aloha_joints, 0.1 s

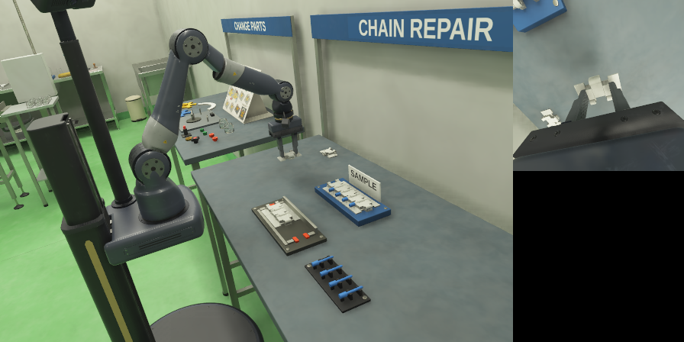R joints -4 37 83 0 59 98, 534 36 101, 1 0 -100, -100 6 -1, 41. Torso joints 518. Base. Camera 58 -1118 614, 26 87 -41, 92 -35 -15
[-0.073, 0.653, 1.448, 0.002, 1.030, 1.702, 0.37, 0.518, 0.000, 0.000, 0.000]

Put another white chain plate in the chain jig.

[0.053, 0.589, 1.554, -0.001, 0.989, 1.570, 0.28, 0.518, 0.000, 0.000, 0.000]
